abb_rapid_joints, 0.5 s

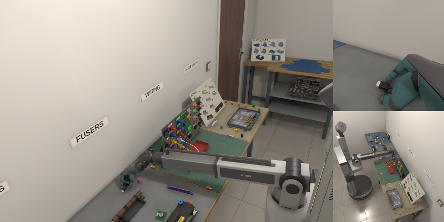R joints 3 83 287 45 -50 -9, 920 103 867, -1 64 -77, 100 1 0, 11, tips 15 26 122, 15 69 123, 6 36 87, -8 32 78, -18 32 70. Torso joints 601. Base. Camera 227 1036 1964, 34 -81 -47, -93 -35 -6
MoveAbsJ [2.9,83.3,286.5,45.1,-50.4,-8.6], vmax, fine, tool0;
g_MoveTo 11.3;
Set_thumb [14.9,26.0,121.9];
Set_index [15.3,68.5,122.9];
Set_middle [6.0,36.2,86.8];
Set_ring [-8.4,31.7,78.2];
Set_little [-18.0,32.3,70.2];
Set_torso [601.4];
Set_base [0.0,0.0,0.0];

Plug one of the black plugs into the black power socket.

MoveAbsJ [2.5,82.8,285.7,44.7,-49.0,-7.6], vmax, fine, tool0;
g_MoveTo 11.1;
Set_thumb [13.8,26.4,121.7];
Set_index [14.8,68.2,122.9];
Set_middle [6.0,36.2,86.4];
Set_ring [-8.4,31.4,77.1];
Set_little [-17.7,32.5,70.9];
